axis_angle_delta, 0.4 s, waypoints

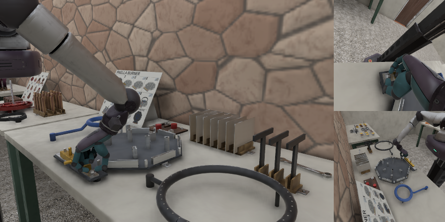R 255 -268 846, 0 1 -100, -94 33 0, 7, tips 18 30 106, 18 60 108, 6 44 67, -10 41 59, -22 41 54. Base. Camera 157 -1024 1189, 41 89 -22, 91 -42 -2

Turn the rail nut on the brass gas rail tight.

position: -0.2 -0.1 -0.1; rotation: -0.01 0.00 1.00 62.3; gripper: 0.9; thumb: 0.0 0.0 0.0; index: 0.0 0.4 0.0; middle: 0.0 0.0 0.7; ring: 0.0 -0.1 0.6; little: 0.1 -0.1 0.5
base: 0.0 0.0 0.0
